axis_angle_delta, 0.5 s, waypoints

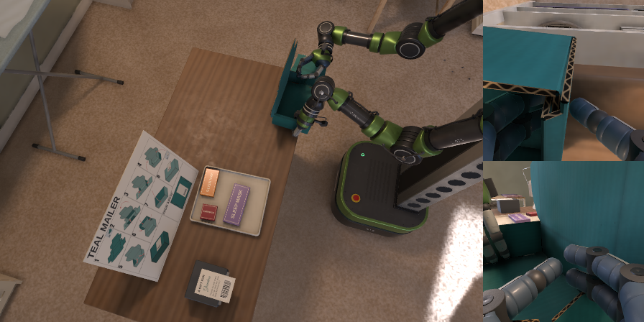R 604 -94 82, 52 85 -1, 85 -52 9, 1, tips 0 -10 145, 12 9 147, -12 8 147. L 577 118 23, 22 -10 -97, 8 99 -9, 13, tips 0 14 144, 12 -16 145, -12 -15 146. Base. Camera 602 766 1197, 11 -36 -93, -96 -27 -1

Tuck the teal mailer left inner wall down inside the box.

right position: 0.0 0.1 -0.5; rotation: 0.21 0.97 -0.11 0.9; gripper: 0.2; thumb: 0.0 0.0 0.0; index: 0.0 0.0 0.0; middle: 0.0 -0.1 -0.1
left position: 0.1 0.2 0.4; rotation: -1.00 0.08 0.00 8.0; gripper: 1.0; thumb: 0.0 0.0 0.0; index: 0.0 0.1 0.0; middle: 0.0 0.4 -0.1
base: 0.0 0.0 0.0
